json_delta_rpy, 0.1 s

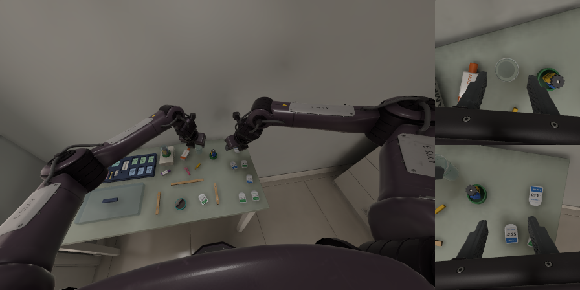R 551 -152 140, 40 11 -91, 26 -97 0, 54. L 630 18 92, 37 -13 -92, -34 -94 0, 54. Base. Head -9 50. Camera 133 -14 667, 63 -10 -77, -15 -99 0

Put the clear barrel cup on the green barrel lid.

{"right": {"position": {"x": -5.6, "y": -10.4, "z": 1.0}, "rotation": {"roll": 0.2, "pitch": -0.3, "yaw": -1.6}}}
